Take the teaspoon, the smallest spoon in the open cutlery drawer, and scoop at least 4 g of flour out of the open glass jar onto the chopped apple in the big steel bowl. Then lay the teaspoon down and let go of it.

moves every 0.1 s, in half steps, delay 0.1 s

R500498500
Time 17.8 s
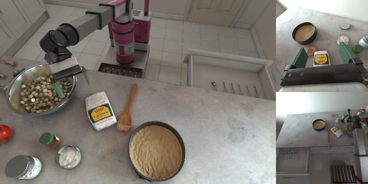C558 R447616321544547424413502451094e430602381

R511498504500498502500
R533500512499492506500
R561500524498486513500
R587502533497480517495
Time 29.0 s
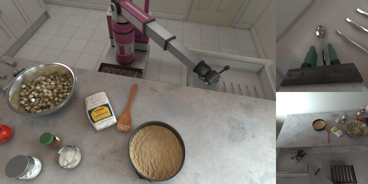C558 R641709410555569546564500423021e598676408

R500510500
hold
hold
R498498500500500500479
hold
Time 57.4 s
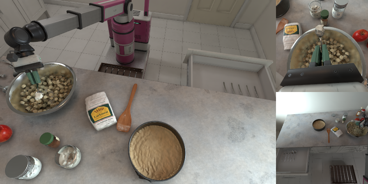C558 R392634345526569433411490455007e388607400

R482492536544500539500
R483490527548498540500
R486492523548496542500
R489492518548494542500
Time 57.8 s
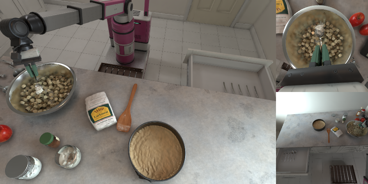C558 R388633353504591458416481450007e395597393

R496492511548490542500
R500492500546484543500
R505494493544480543500
R508498488544478543500
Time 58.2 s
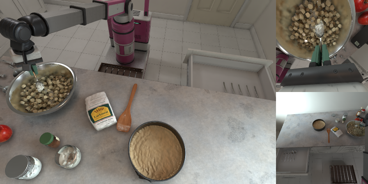C558 R387632355477597489428476435007e406594380

R508500486545474539500
R505502485544474533500
R506504487537478526500
R505502491527484517500
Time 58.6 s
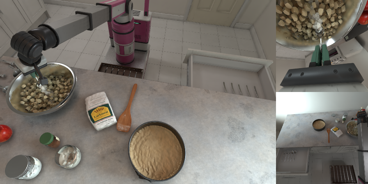C558 R388632352455588511445481419007e415598370

R501500496516492509500
hold
hold
hold
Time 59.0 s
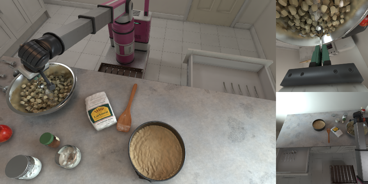C558 R388633351446582519452488413007e419601365

R500498500
R507494503493504495500
R516488507482510489500
R526480512468516479500
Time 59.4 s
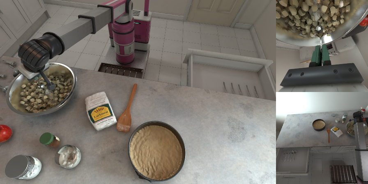C558 R389632352448584517450486414007e419599367

R537474516456522471500
R544472519451526462500
R548474518450526456500
R555478515452522456500
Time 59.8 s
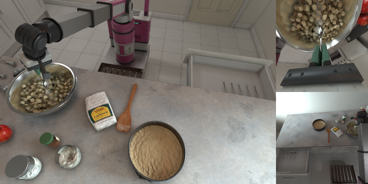C558 R397627355470595495432475431007e417590382

R567482508458516461500
R583486499470508469500
R604492490482500479500
R617498483490496488500
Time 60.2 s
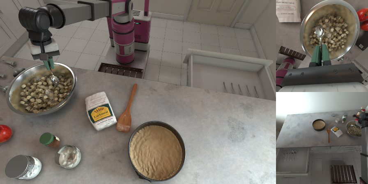C558 R413624356493595471420477444007e424588392

R625498482492494491500
R625500482492492491500
R625502482492490491500
R622504480494490489500
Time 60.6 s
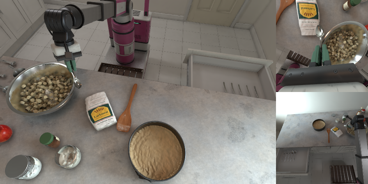C558 R436624352500594466421479443007e439589392

R622504480494490489500
R622506480492490489500
R624508480492490489500
R622512480494490487500
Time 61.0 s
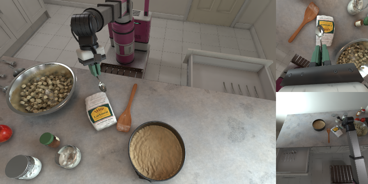C558 R463625348509592461424481438007e459591390

R622514480494488487500
R622518480491488485500
R622522478491488483500
R618530477493486483500
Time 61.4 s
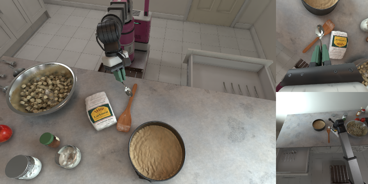C558 R489629344521588458427485433007e477595387

R616536477493484481500
R612544478492482479500
R606556477492480477500
R595570475493476473500
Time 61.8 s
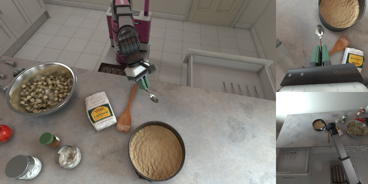C558 R517638338539581456435491425007e496609382

R579584476493474471500
R555590480495478474500
R532594486496482480500
R513590492498488486500
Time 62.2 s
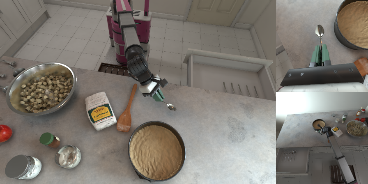C558 R533656334560570461447499415007e499631376

R502580498
R498564498
R498544500
R498528500
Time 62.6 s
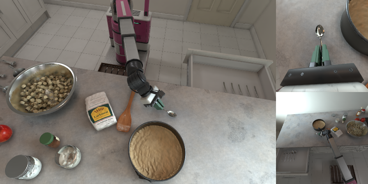C558 R534673333565567463450500413007e499645375

R498516500
R498508498
hold
hold
